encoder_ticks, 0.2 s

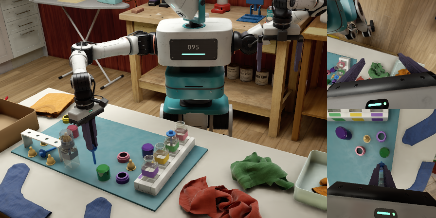R joints 99 46 -98 67 -84 91 -40, 565 -361 136, 0 0 -100, 87 -49 0, 14. L joints 6 120 28 118 -47 101 -141, 288 333 331, 0 0 -100, 0 100 0, 128. Torso joints 329. Base. Camera 1699 81 916, -87 -13 -48, -12 99 -5
3175,2570,934,2814,1096,3084,1595,14,2111,3414,2365,3393,1515,3200,442,128,329,0,0,2048

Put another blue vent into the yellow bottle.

3209,2538,950,2832,1110,3127,1649,12,2111,3414,2365,3393,1514,3200,442,128,329,0,0,2048
